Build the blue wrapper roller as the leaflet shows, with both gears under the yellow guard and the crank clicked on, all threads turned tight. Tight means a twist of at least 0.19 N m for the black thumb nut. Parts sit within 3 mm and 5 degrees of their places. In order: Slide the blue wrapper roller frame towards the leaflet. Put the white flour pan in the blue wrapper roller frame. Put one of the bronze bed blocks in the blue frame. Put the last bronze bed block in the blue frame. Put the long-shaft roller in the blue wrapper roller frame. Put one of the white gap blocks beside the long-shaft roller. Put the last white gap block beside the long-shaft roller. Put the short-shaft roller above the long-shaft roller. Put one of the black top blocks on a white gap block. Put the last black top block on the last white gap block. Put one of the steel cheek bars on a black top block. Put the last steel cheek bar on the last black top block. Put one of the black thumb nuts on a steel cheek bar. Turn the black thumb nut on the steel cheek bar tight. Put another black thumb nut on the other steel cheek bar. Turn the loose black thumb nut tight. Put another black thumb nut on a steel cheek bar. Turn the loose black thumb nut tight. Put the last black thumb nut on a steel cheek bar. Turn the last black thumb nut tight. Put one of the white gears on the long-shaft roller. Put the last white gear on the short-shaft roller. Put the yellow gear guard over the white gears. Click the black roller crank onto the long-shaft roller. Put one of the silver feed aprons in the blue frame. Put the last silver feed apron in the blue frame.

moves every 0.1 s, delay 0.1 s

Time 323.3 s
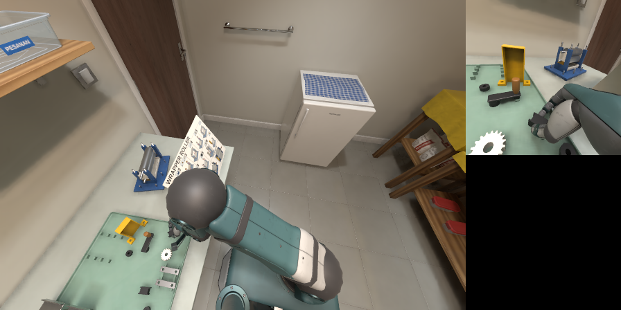C554 R428699281458585470442500582007t515531624i516563625m506543572e482569271

Rm500500497
Ri501493498m500500497
R500497500m500500497
R500486500
R500475500m500500497
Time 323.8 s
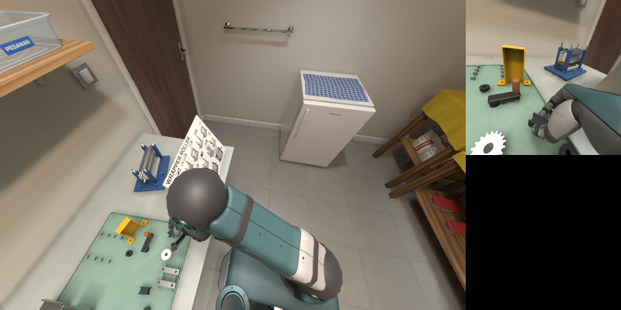C554 R428698281458585470442500582007t515531624i516563625m506544568e482568270

R500471500
R501474500t502508498m500500497
R500484500
R500494499m500501498
hold
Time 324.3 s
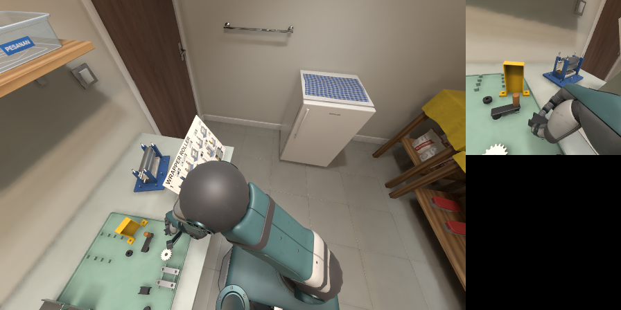C554 R428687281457585470442500582007t515531624i516563625m506544565e490558268

hold
hold
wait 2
B496500501
B485500502
B469500504
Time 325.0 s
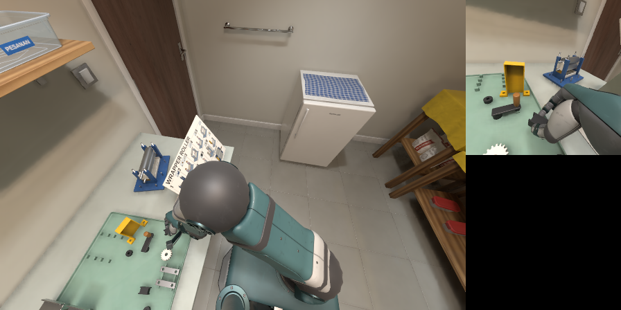C554 R428687281457585470442500582008t516531624i516563625m506545564e491558267

B454500506
B445500508
B443499509
B447499509
B455500506
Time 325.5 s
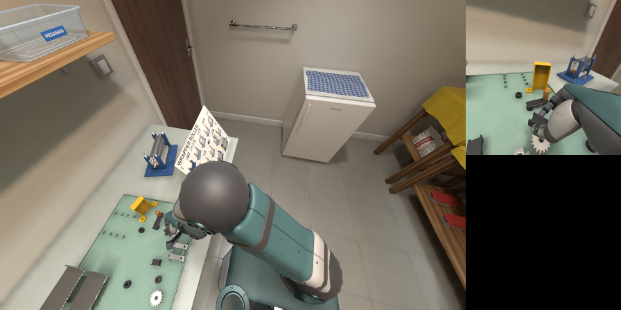C554 R428687281458585470442500582008t516531624i516563625m506545564e491558268

B468500503
B485500502
hold
hold
hold
